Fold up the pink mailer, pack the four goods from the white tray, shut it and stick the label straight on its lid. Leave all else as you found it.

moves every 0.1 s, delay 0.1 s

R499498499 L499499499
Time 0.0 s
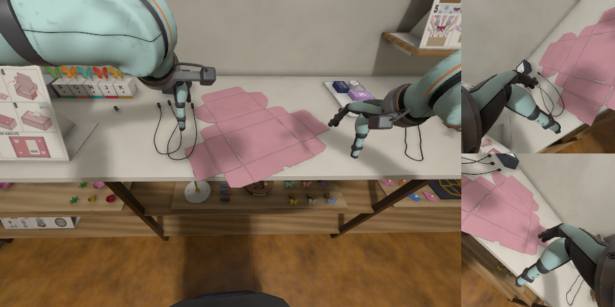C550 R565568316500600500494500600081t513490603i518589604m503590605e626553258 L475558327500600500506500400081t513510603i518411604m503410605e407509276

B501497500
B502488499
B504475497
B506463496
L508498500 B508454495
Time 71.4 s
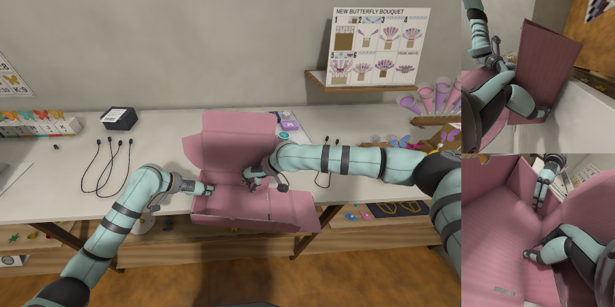C545 R519630336501600501405501532000t525530604i517533602m504535600e598561294 L477632332520587545402515514024t511479604i518442605m504442604e415615257

L499494500501498504500t503473490i500518494m500506499
L498494500t503471488i500520493m500507498
L497494499500500499500t503469487i500521492m500508497
L497495499500501498500i499522492
L497495500500501498500t503468486i498521492m500508498
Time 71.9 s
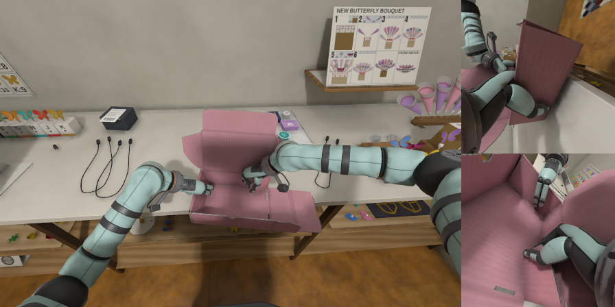C545 R519630336501600501405500532000t526531604i517534602m504535600e598560293 L476630332514588546401510511018t512477604i519446604m503446604e414614257

L497496500500501498500t503466484i497520492
hold
L498497498
L499497498
hold
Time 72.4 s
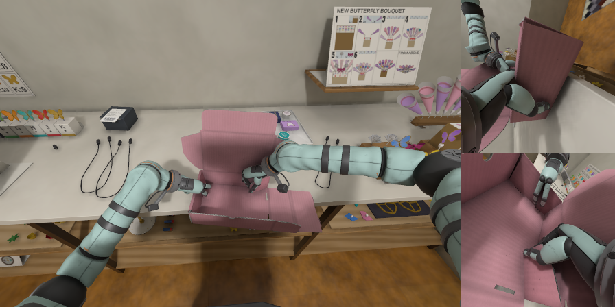C545 R519630336501600501405501532000t526532604i517535603m504535600e598560293 L476630332516588546401512511010t514475604i524453604m503451603e414614256

Lt501467483
hold
Lt500470486i492513494
L499501498501500501500t498476489i492510495m501500500
L500505498501499503500t498479492i495508497m501499501
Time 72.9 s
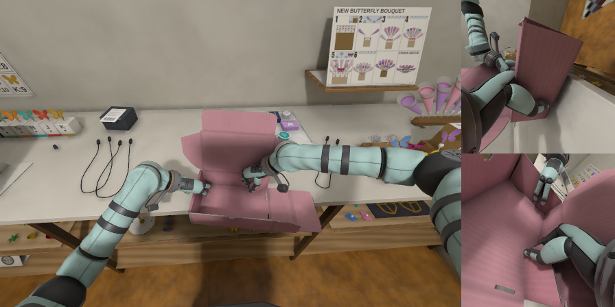C545 R519630336501600501405501532000t526532604i517535603m504535600e598560293 L476630332515588546401511511009t514474604i522453604m503452603e414614256

L501506499500499504500t499483494i499506498m500498501
R500506499 L501506499500499504500t500485495i500505498
L501508500t500487495i500505498
L501509500501500501500t501488496i500504498
L501509500t504489497
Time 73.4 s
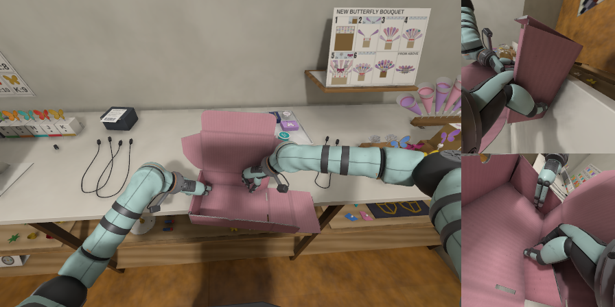C545 R519630336501600501405501532000t526532604i517535603m504535600e598561294 L475632333509588546401506508011t510473604i517451604m504449604e414614257

Lt504489497i500504499
Lt504490497
hold
Li500503499
L500509500
L500510500
Lt504490498
hold
hold
L500511501
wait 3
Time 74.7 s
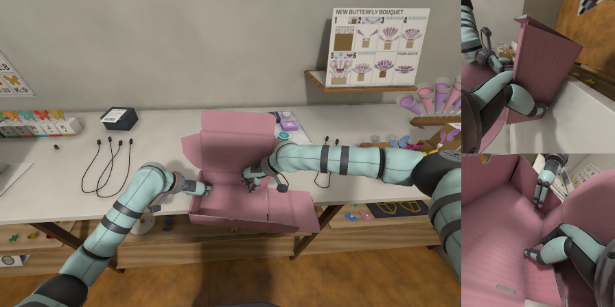C545 R519630337501600501405501532000t526532604i517535603m504535600e598561294 L475632333508589545400505508012t510475604i517451604m504449604e414614258

L500512500
L500513500m500499500
hold
hold
L499513501
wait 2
R500504500 L499510501503501499500
R499503500 L498507501504502498500
R498503500 L496506501504501498500
R496503500 L493507501503499498500t503490497
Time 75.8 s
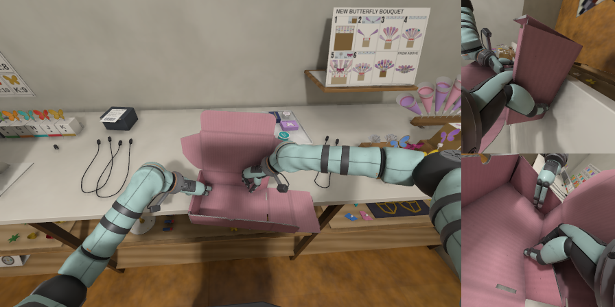C545 R518630336501600501405501532000t526532604i517535603m504535600e598561294 L475632333509588546401505509012t511475604i517451604m504448604e414614258

R495503499 L491507500502498499500
R494503499 L488507500502497499500t503490497i500505499m500501500
R493503499t492529484i498484490m500499500 L487507500502497498500
R494503499 L486507500502497498500
R496503500 L486507500502496499500
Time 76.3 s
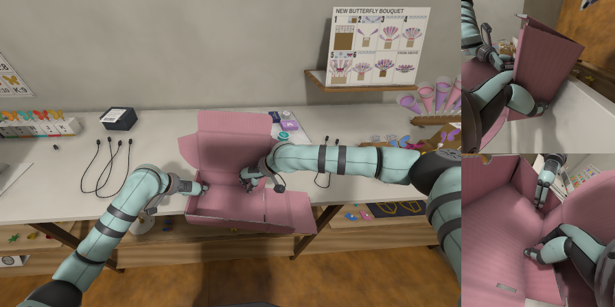C545 R516630336501600501405500532000t526533603i517536603m505534600e596561294 L471632332506588547400506503011t511472603i518449605m503447605e412614255

R497503501 L485507500502496499500
R498503502 L485508500502497499500
R499503502t492526486 L486508500502497499500
R500502503t491524487i498480488 L487508500502497499500t502493498
L489508500502498499500
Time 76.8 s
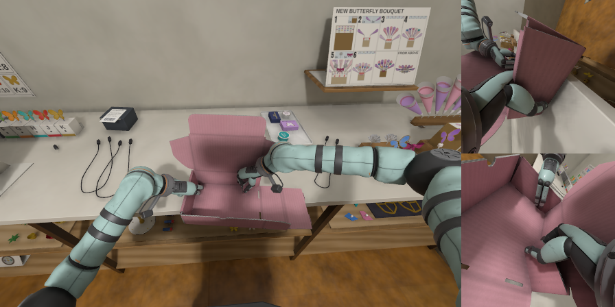C545 R514630336500600500405500532000t527537602i517540605m505534600e595561295 L467632333503588547400506495011t512470603i518448605m503446605e410615253

Ri497475484 L491508500
R502502502
hold
Ri497477486
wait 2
R502501502t496512495i499487494 L493507500
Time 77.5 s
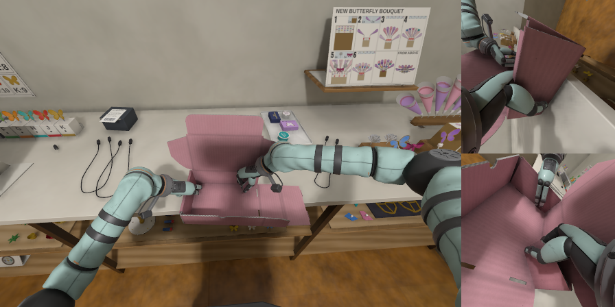C545 R514630336500600500405500532000t527536602i518541605m505535600e595562295 L466632333501588547400506493011t512470603i518447605m503446605e409615252

R502500502t499500500i500499500m500499500
R501499502t500499500i500501500m500501500 L493506500
R501495501t499499500i501502500m500501499
R501488500t498500499m500502499
R501482499t497499500i500503500m501503500
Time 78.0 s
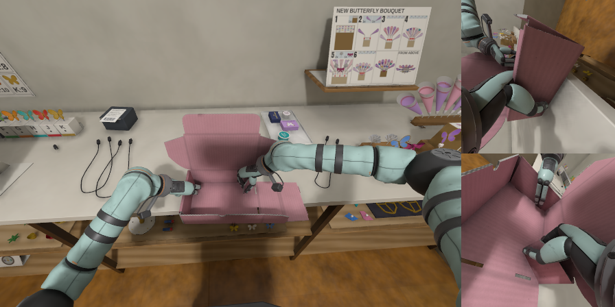C545 R515629336500600500405500532000t529533603i517542605m505537601e595561295 L465632332501588547400506493011t512471604i518449605m503447605e409615251

R501479498t493491501i500515501m501513503
R500477497t490482501i500520499m500520503
R500478497t487479501i500518500m498524503
R501478495500501500500t491481501i500518500m498520502
R502480478499508498500t495486500i500514500m498516501
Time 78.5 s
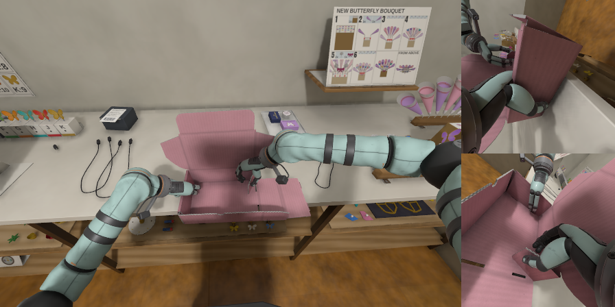C545 R516619335500600500405500532029t518517604i518560605m506557604e598554294 L465632332503588548400507494011t512472604i518449605m503447605e409615251

R503482459498516496500m499510500
R501486451498521496500t499497500
R497491450498523497500
R490500453498525498500
R484507460499525500500
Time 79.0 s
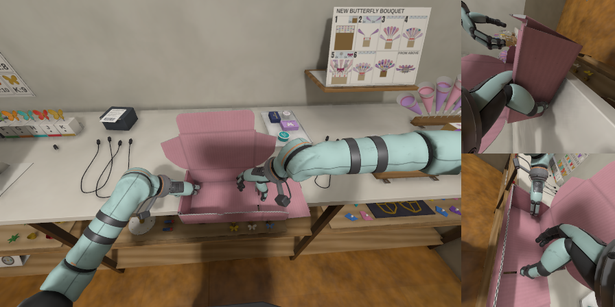C545 R516611315505600497419505558057t513504604i518574605m504574605e603545290 L465632332503588548400507494011t512472604i518449605m503447604e409615251

R487506475500517501500 L498505500501500500500
R494502489500507500500
hold
R499500499499500500500
hold
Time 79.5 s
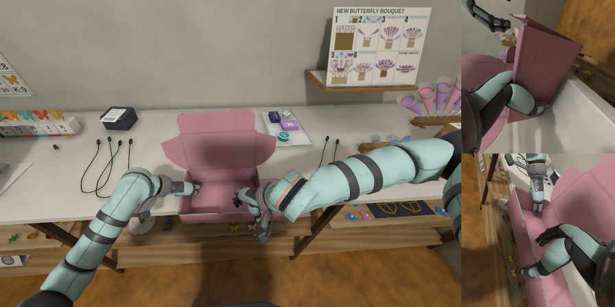C545 R512613303504600496436506577057t513504605i518574605m504574605e597550295 L465632332502588548400506493011t512472604i518449605m503447604e409615251

hold
R476498505502500501500 L498505499501499502500
R455499509504499503500 L499505499501498503500
R461515510503499503500 L498505500501498503500
R478530510502500502500 L498505500501498503500t501493498i499505498
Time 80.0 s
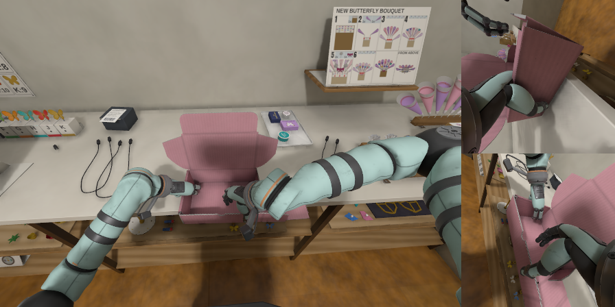C545 R502613305502600498436503577057t513504605i518574605m504574605e588552299 L465632332499588548400504492011t512472604i518449605m503447605e409615251

R491523510
R497507510e498502501
R499500510 L499505500502500501500
R499499508
R499499506t499501500 L499504499501500500500
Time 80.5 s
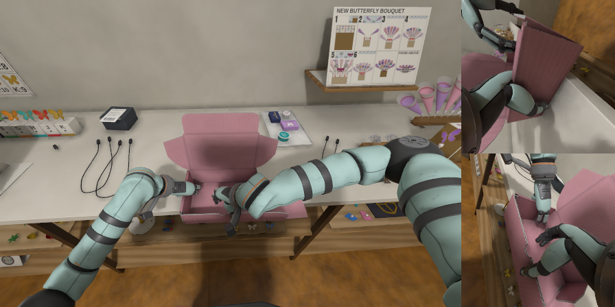C545 R497622311500600500436500576058t513503605i518574605m504574605e584559301 L465632332496587548401501490011t511472604i517449605m503448604e410615252

R500499505t499502500
Rt499503500
Rt499504500
hold
Rt499504500
Rt499505500
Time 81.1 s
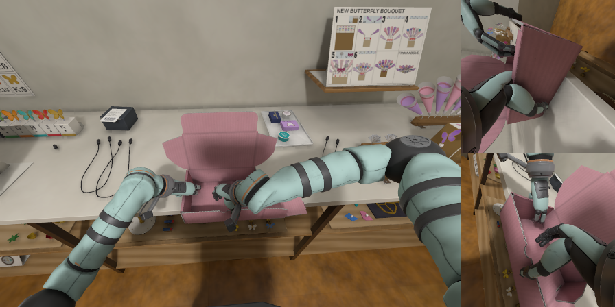C545 R497622313500600500436500577058t513503604i518574605m504574605e584558301 L465632332495588548401501489011t511473604i517449605m503448604e410615252

hold
R499500500t498505500 Lt502488497i500506499
R498500501500499500500 L498504500501503498500t503478491i500513495m500505498
R498499502500498500500 L497503501501505495500t505469484i500519491m500508496
Rt499505500 L497503501t505469484i499519491
Rt499505500 L498502500502502497500t505468483i501519491m500507497e503503495
L500500500502502497500m501505499
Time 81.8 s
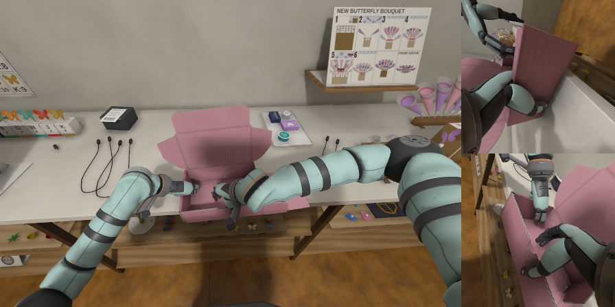C545 R496622314500600500434500576057t513505604i518574605m504574605e584558301 L465632333501588548400505493006t512470603i517452604m503452603e409615252

L500500499502502497500t504470484i499517492
L500499498502502497500i501515493m501505498
L500499498501502497500
hold
R500499499t498502501
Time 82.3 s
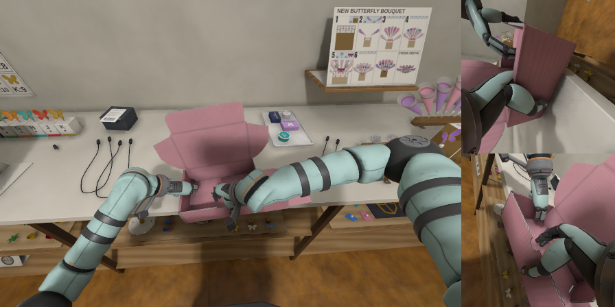C545 R496622313500600500434500576055t513506604i518574605m504574605e584558300 L465632332505587548400508495004t512470603i514454603m504453603e409615250

hold
hold
Rt499501500 L500501499501500500500t503474487i503514494m500504498
L500502499501500501500t502479491i503510496m500502499
L500505499501499502500t501483493i501508497m500501499
Rt499500500 L500508498500499503500t500485495i499504499m499500500
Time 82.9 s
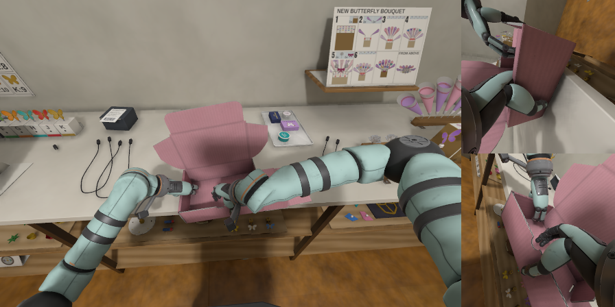C545 R496622313500600500434500576055t512506605i518574605m504574605e584558300 L465632333504587548400508495004t512470603i518453604m504453603e409615250

L500510498t500487495i500504499
Rt500499499 L500511499t503489497i500506498m500499501
Lt503490497
Lt503491497i500505498
Rt501499500 L499511500i500504499
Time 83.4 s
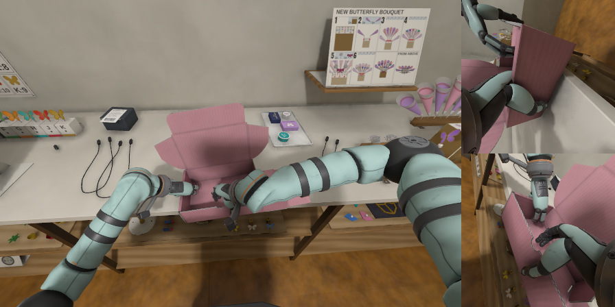C545 R496622314500600500434500575056t512505604i518574605m504574605e584559301 L465633333501588548400505493005t511470604i518453604m504451604e409615252

Lt503491497
Li500503499m500499500
L499511500t502492497
hold
R499498499 L499510500502500503500t502492498
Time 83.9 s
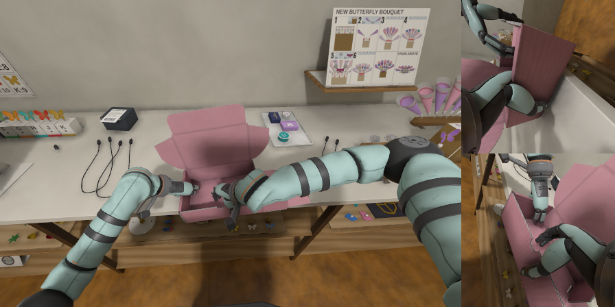C545 R496622314500600500434500575057t513504604i518574605m504574605e584559301 L465633333501588547400505493006t511471603i517453603m504451604e409615252

R500498497 L500510500501501507500
R500496496 L500509500501501509500
R500492496 L500509500501501508500t502491498
R510487496500497499500 L500508500501501506500
R527481497498492498500
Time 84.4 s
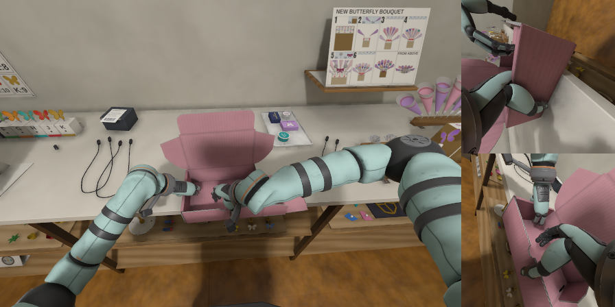C545 R496620312500600500434500575057t513504604i518574605m504574605e584558301 L465633333492588547400494494007t511471604i517454603m504450604e410614255

R540479497497487497500 L498508500
R545482496497484497500
R547488495497482496500
R548493494497480496500
R548497493498480497500
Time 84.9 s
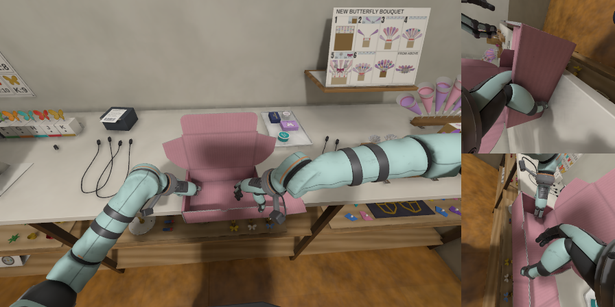C545 R517612310505600497418506557057t513504604i518574605m504574605e604544290 L465633333490588547401492494007t511471604i517454603m504450604e410613255

R548500492498481499500
R548503491499484500500
R548506489500488502500
R540514487501493506500
R526525486503500511500
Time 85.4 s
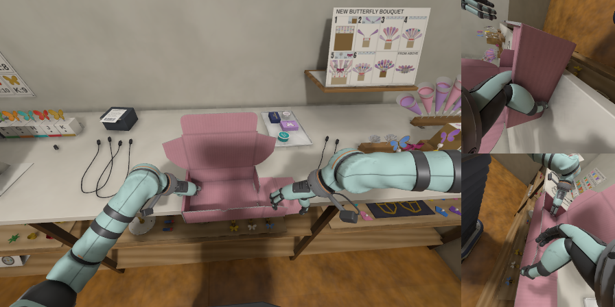C545 R544613305506600498404507529057t513504604i518574605m504574605e622538268 L465633333490588547400492494007t511471604i517454603m504450604e410613255

R513535487504505513500
R506539490504506512500
R502532493502504508500
R500517497501502504500
R499505499
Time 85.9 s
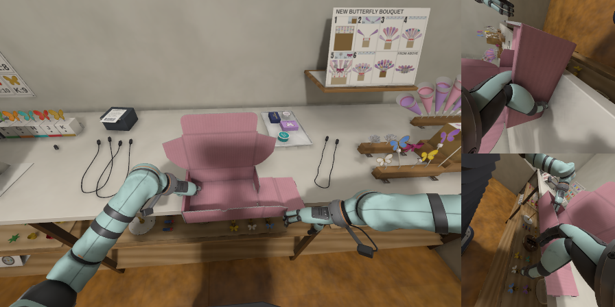C545 R551630299486599505407485533057t513504604i518574605m504574605e627546259 L465633333490588547401492494007t511471604i517454603m504450604e410613256

hold
hold
hold
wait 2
R498498500
hold
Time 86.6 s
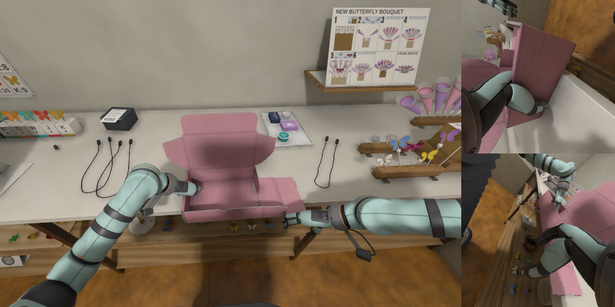C545 R551631299485599505407484534057t513504604i518574605m504574605e627547259 L465633333490588547401492494007t511471604i517454603m504450604e410613256

hold
hold
R498498516500503500500
R496497533500506501500e493502516
R490497537501509501500e489500523
R483497533501511501500m499500500e488506522
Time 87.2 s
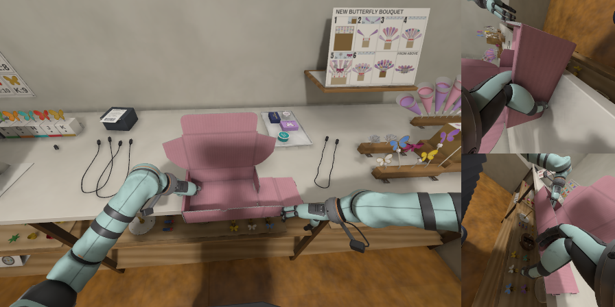C545 R550631306484599506409483538057t513504604i518574605m504574605e626548263 L465633333490588547401492494007t511471604i517454603m504450604e410613256

R475496526501511502500e493524512
R469496519501513502500e496541504
R465497510502516501500
R463497501502519501500m500501500
R463496491501521500500
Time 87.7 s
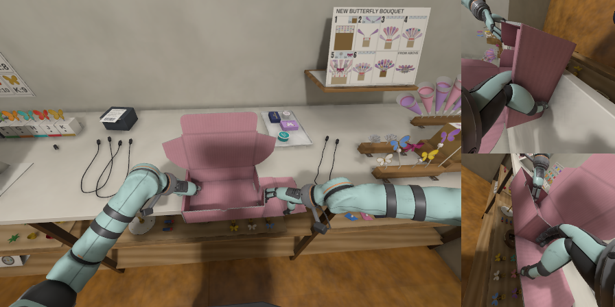C545 R536630318484598511420481557057t513504604i518573605m503574605e621563269 L465633333490588547400492494007t512471604i517454603m504450604e410613255

R464497483500522499500
R468498476498520498500
R474498473498516497500
R485499481499509497500
R495500492499503499500i501501501
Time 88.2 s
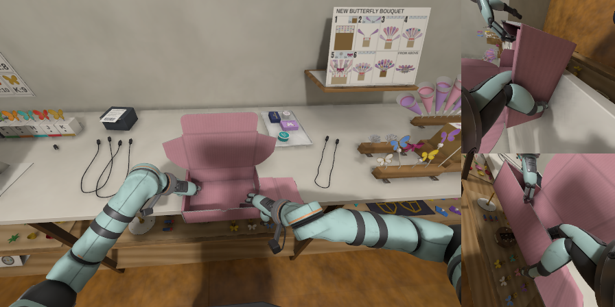C545 R519629309490599514445483582057t513504604i517574605m503574605e609589271 L465633333490588547400492494007t512471604i517454603m504450604e410613255

hold
R499500499500500499500
Ri500499500
hold
R503498503500498500500i500498500
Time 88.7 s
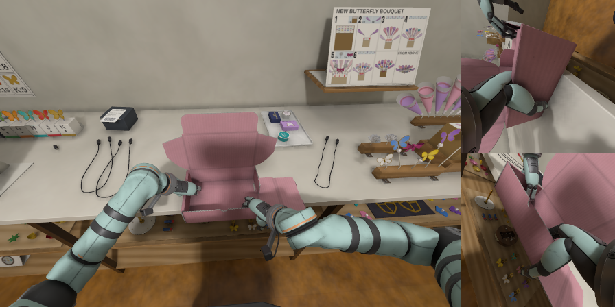C545 R518629307492599514448484584058t513504604i518576606m503574605e607591271 L465633333490588547401492494007t512471604i517454603m504450604e410613255

R519494518501487501500
R536489531503476502500
R544485526501472501500i499499500
R545484514498472498500e521419499
R542484508497475496500e510423501
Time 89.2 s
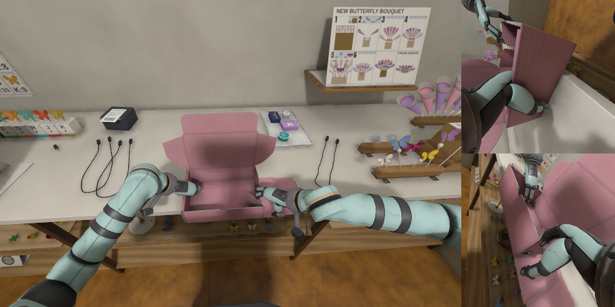C545 R531626316487598512426483565057t513504604i518574606m503574605e620570269 L465633333490588547401492494007t512471604i518454603m504450604e410613255

R539486506498480496500e505450495
R536489503498482496500e507481487
R537496499498483502500i500501500e511501480
R542510497502488513500e515519470
R545520497505494521500e515532465
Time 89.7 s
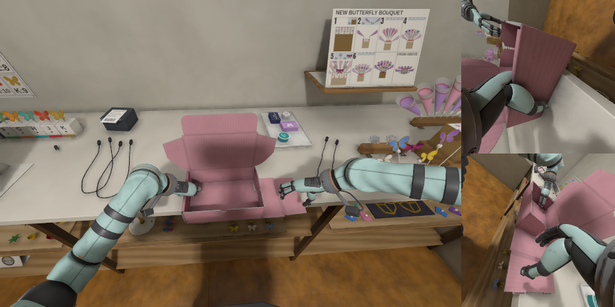C545 R553621318488599504406488532057t513504604i517574606m503574605e625549264 L465633333490588547400492494007t512471604i517454603m504450604e410613255

R542520498506497522500e511548462
R537518499506497519500e503564463
R536517499506498517500e493571465
R532524499505499518500e480575474
R520542499505500519500e463580489
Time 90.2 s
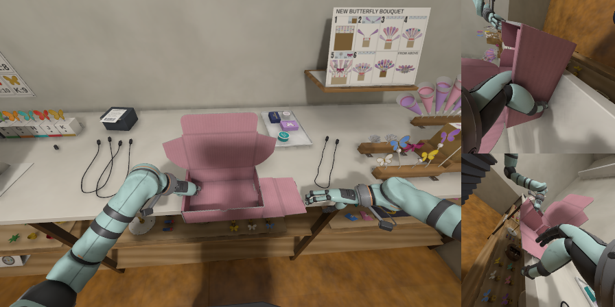C545 R573630317453588512415452521058t513504604i517574606m503574605e628576245 L465633333490588547400492494007t512471604i518454603m504450604e409613255

R507548500504500517500e455570501
R499531499502500510500e468540505
R497512499500500503500
R499503499
hold
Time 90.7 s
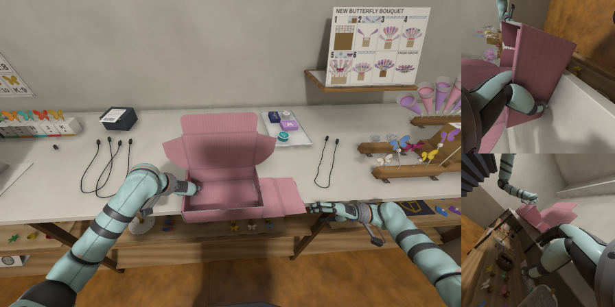C545 R578646317433573516429432517058t513504604i517574606m503574605e613603243 L465633333490588547400492494007t512471604i518454603m504450604e410613255

R499499500
R499499500500500500500
R499499500
hold
R492499499
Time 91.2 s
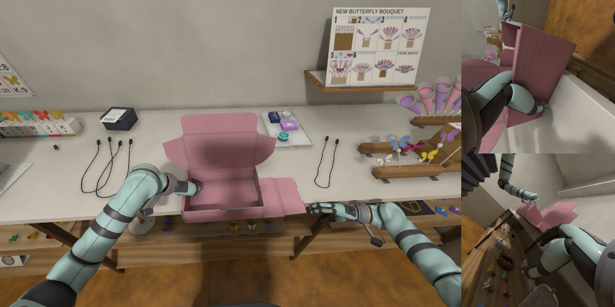C545 R578647317434573516429432517058t513504604i517574606m503574605e613603243 L465633333490588547400492494007t512471604i518454603m504450604e410613256

R474499498500500501500e487516490
R462494497501500503500e477526486
R463483499501500505500e478523488
R468475500501500506500e485514491
R471469501502500508500e492507495
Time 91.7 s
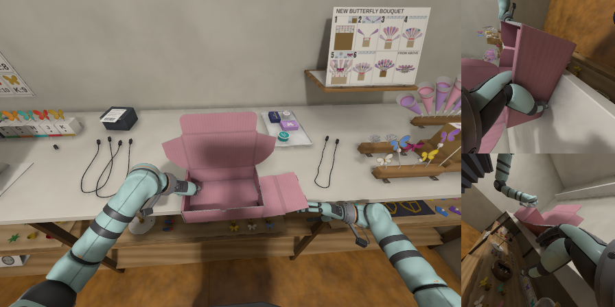C545 R564642316430569517433428517057t513504604i517574606m503574605e605611239 L465633333490588547400492494007t512471604i517454603m504450604e410613255

R473465502502499509500
R474464503502497508500
R473465505502497507500m501500500
R470469510501498505500
R468472514
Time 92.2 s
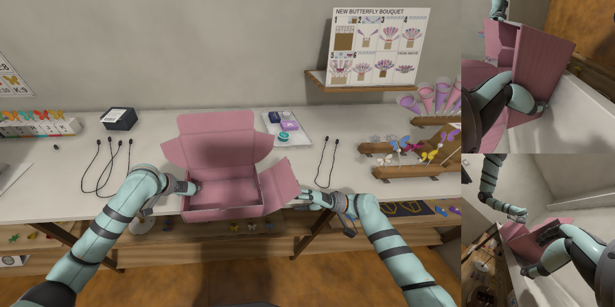C545 R549624318421559517443419512057t513504604i517574606m504573605e602614239 L465633333491588547400493495007t512471604i517454603m504450604e410614255

R467475517500499501500
R467480521500497501500m499501500
R468487527500494502500i501502499
R473493526500493502500
R485497514501496500500 L498508500501500501500
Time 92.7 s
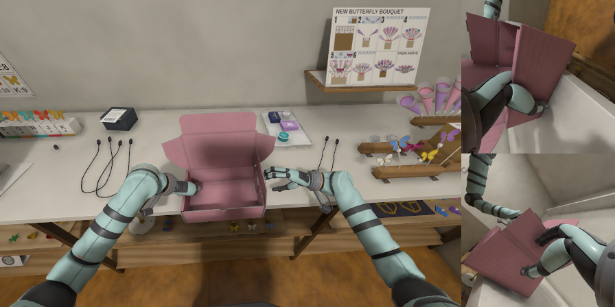C545 R532614330418556511445417508057t513504604i518573605m503574605e595613254 L465633333490588547400492494007t512471604i517454603m504450604e410613255

Ri500502500
Ri500503500
hold
R493500503499500496500
R481503509498500487500
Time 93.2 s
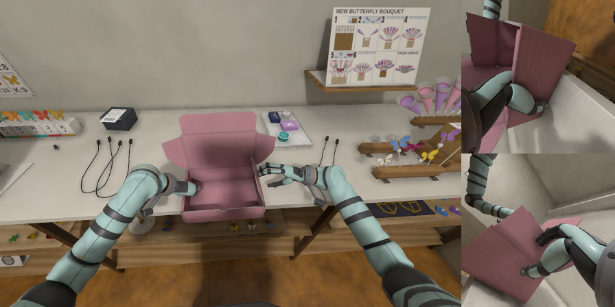C545 R529614332418556509444417506057t513504604i518574605m503574605e593612259 L465633333490588547400492494007t512471604i517454603m504450604e410613255

R474505513498500479500
R478505511498501475500i499502501
R486505507498501475500i499500501
R491505503498500476500i500498500
R493505501498500476500m500499501
